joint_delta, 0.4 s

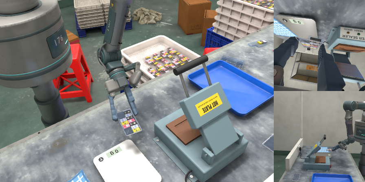R joints 1 83 115 44 -66 21, 486 -164 129, 49 -64 -59, 83 56 8, 61. Torso joints 428. Camera 663 -768 762, -19 74 -64, 98 20 -6

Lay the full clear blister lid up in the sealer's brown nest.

R528501518407460480492
